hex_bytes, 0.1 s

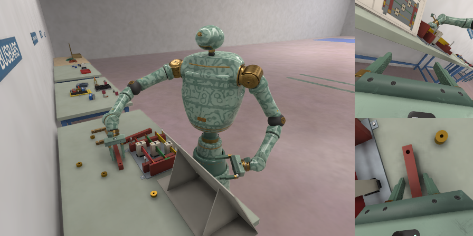R -342 657 885, 19 88 -43, -91 0 -41, 48. L 214 706 842, -100 7 -4, -6 -33 94, 110. Base. Camera 1532, -1 43 90, 100 2 0

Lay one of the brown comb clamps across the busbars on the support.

7FE7FF805800800800913800800800800800800000800800800
